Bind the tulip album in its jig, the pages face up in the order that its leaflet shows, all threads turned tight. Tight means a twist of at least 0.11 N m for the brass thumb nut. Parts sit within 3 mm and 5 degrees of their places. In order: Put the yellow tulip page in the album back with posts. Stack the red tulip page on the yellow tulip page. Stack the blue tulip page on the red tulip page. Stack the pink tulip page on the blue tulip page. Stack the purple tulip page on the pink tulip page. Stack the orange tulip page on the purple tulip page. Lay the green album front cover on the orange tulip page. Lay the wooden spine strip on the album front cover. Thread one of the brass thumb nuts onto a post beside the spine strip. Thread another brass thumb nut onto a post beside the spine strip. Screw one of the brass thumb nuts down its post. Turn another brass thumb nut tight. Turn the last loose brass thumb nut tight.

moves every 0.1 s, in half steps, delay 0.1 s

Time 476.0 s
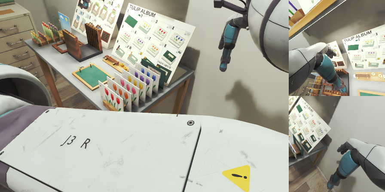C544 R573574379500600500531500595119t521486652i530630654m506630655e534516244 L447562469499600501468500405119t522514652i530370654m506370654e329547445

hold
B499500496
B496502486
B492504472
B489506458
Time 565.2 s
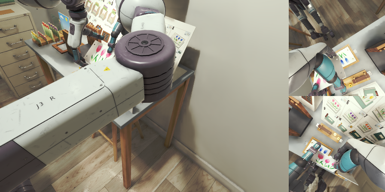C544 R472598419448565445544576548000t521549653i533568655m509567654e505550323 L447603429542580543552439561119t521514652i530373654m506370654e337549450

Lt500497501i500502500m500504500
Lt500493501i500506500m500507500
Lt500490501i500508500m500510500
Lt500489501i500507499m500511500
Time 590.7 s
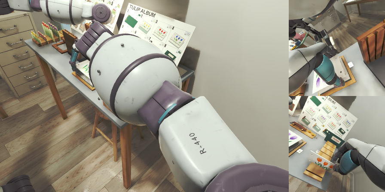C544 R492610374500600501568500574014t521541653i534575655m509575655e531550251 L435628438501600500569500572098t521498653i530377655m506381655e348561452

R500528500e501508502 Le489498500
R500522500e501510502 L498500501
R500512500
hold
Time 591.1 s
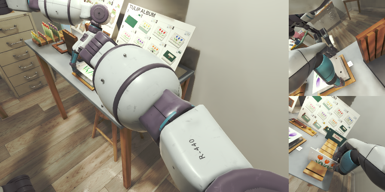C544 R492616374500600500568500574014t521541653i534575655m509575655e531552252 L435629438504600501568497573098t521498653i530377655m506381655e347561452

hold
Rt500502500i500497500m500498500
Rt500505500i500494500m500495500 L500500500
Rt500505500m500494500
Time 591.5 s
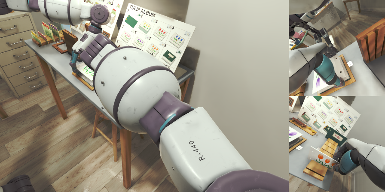C544 R492616373500600501568500574010t521543653i534573655m509573655e531552252 L435629438503600500568497573098t521498653i530377655m506381655e347561452

Rt500505500i500494500m500494500
Rt500505500i500494500m500494500
Rt500505500
Rt501503499i499498499m500498499
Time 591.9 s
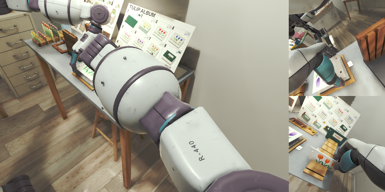C544 R492616373500600501568500574000t521547654i534567656m509567655e531552252 L435629438503600500568497573098t521498653i530377655m506381655e347561452

Rt501509496i499496497m499497497
Rt502515494i498494497m499494496
Ri499493497
hold
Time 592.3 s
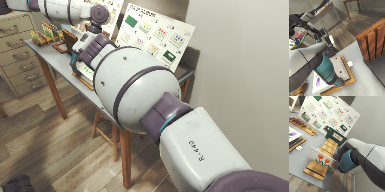C544 R492616373500600501568500574000t521548653i534567654m509567654e531552252 L435629438503600500568497573098t521498653i530377655m506381655e347561452

Rm499493497
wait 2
L500502500
L500504500
L500506500
L500508500
L500510500
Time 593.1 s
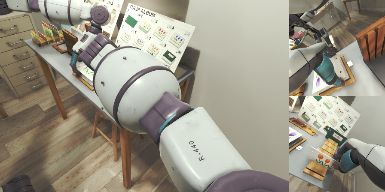C544 R492616373500600501568500574000t521548653i534567654m509567654e531552252 L435631438503600500568497573098t521498653i530377655m506381655e347561452

L500510500t500492500i500506501m500502500
L500506500t500498500i500501500m500501500
Lt500501500i500499500m500499500
hold
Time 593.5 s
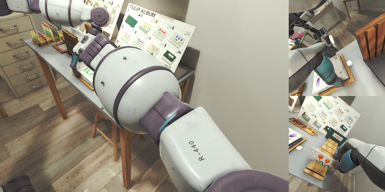C544 R492616373500600501568500574000t521548653i534567654m509567654e531552252 L435632438503600500568498573100t521499653i530377655m506380654e347562452

Li500499500m500499500
Lt500501500i500499500m500499500
Lt500503500i500497499m500496500
Lt500509500i500496499m500494500
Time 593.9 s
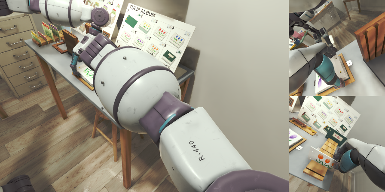C544 R492616373500600501568500574000t521548653i534567654m509567654e531552252 L435632438503600500568497573104t521500653i530374655m506378654e347562452

Lt500509500
Lt500505500m499499500
hold
Li500501501
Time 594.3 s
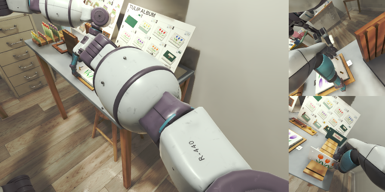C544 R492616373500600501568500574000t521548653i534567654m509567654e531552252 L435632438503600500568497573117t521510653i530370654m506373654e347562452

Li500502501m500501500
Li500503501
Li500503501
R500494500 L500494500t501504499i500498500m500497500
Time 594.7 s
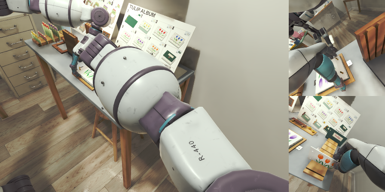C544 R492616373500600501568500574000t521548653i534567654m509567654e531552252 L435632438503600500568497573115t521509653i530373655m506375654e347562452

R500474500 L500474500t501505499i500497499m500495500
R500454500 L501454497503500497500
R498444501498500501500e496466500 L504438494511500491500t500502499e484468498
R496436506497500503500e492458508 L504430489518500486500e475464498
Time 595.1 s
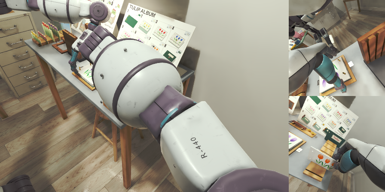C544 R492608374499600500568500574000t521548653i534567654m509567654e530548251 L435624438507600504568492573119t522513652i530371654m506370654e345558452

R490420517492500508500 L507432486522500480500
R485416530486500513500 L509438485525500476500
R483428546480500519500 L507438486525500478500e467470494
R481452558473500524500 L507438486525500478500e469466494
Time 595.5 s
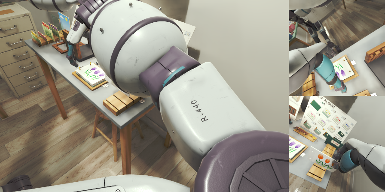C544 R489591379490599491567513573000t521548653i534567654m509567654e528539260 L437609435522595522565468569119t522514652i530371654m506370654e338552451

R484482564472500527500e482482595 L510440487525500476500
R487508566472500527500 L510442487525500476500
R488516568474500526500 L510442487524502479500
R487522566473500524500 L507450486520502481500
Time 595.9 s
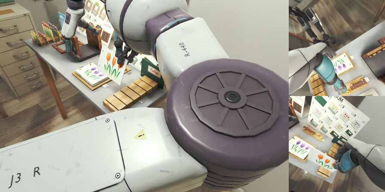C544 R485590393471591470561542567000t521548653i534567654m509567654e524538282 L440596433538584540558445560119t522514652i530371654m506370654e333546449

R487522566475500524500 L505460491517500484500
R485522567475500524500 L502476495511500491500
R483522568475500524500e457526603 L501488497505500496500
R478522566477500523500e454524600
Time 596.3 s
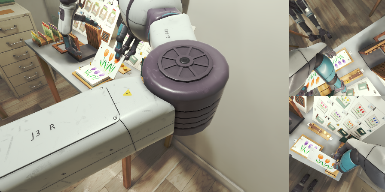C544 R481594406455576454551565556000t521548653i534567654m509566654e516544304 L441589432544576547553436555119t522514652i530371654m506370654e331545449

R470520561485500515500e456518584
R464516553492500508500e461514567
R465510539497500503500e469508550
R471508528
